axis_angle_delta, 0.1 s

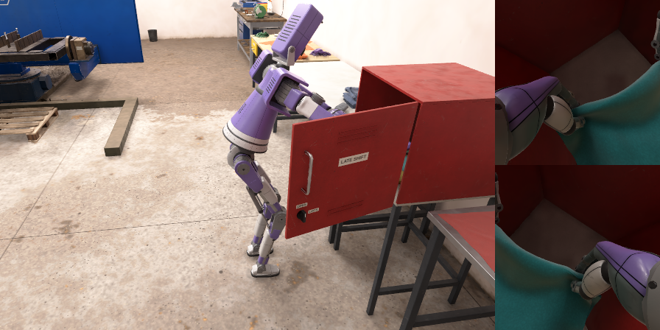R 683 -294 924, 83 7 -55, 55 -1 84, 3, tips 17 43 122, 21 63 126, 4 61 125, -13 57 121. L 683 -96 926, 83 -8 -55, -55 0 -84, 3, tips 17 -41 122, 21 -60 126, 3 -59 125, -13 -53 122. Base. Camera -361 -1700 1742, 13 86 -50, 99 -15 0

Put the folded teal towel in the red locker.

right position: -1.7 -0.1 -0.9; rotation: -0.31 0.95 0.00 1.1; gripper: 0.0; thumb: 0.1 1.2 -0.5; index: -0.1 -1.4 -0.5; middle: 0.0 -0.4 -0.2; ring: 0.0 0.0 0.1
left position: -1.7 -0.1 -0.9; rotation: 0.11 0.99 -0.04 1.2; gripper: 0.0; thumb: 0.0 -1.4 -0.5; index: -0.1 1.4 -0.5; middle: 0.1 0.6 -0.3; ring: 0.0 0.0 0.0
base: 0.0 0.0 0.0
